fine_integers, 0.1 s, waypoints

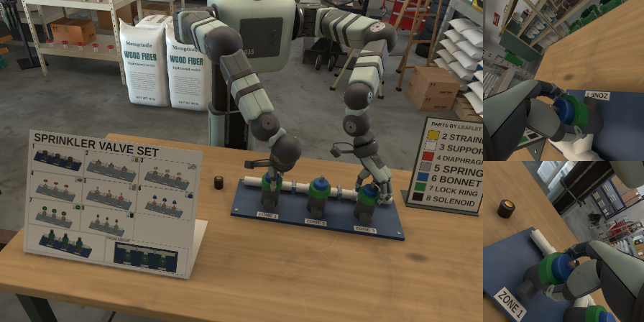R 493 -86 92, -1 0 -100, -92 39 1, 53, tips 13 10 105, 20 76 106, 5 75 105, -8 34 54. L 621 149 91, 2 -1 -100, -91 -41 -1, 52, tips 13 -5 105, 20 -69 105, 5 -70 105, -8 -34 49. Base. Camera 1171 -449 707, -76 30 -58, 33 94 4
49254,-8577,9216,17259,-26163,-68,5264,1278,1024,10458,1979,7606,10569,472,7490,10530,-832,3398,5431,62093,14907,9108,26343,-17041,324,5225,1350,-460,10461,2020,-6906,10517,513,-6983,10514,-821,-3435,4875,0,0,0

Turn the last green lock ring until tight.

49274,-8553,9208,17184,-26186,-37,3655,1478,3824,9858,1879,6006,10469,472,5890,10230,-831,3366,5203,62142,15034,9103,26033,-17494,310,3760,1260,-1879,10373,1928,-6496,10516,512,-6279,10411,-820,-3507,4806,1,-17,-8
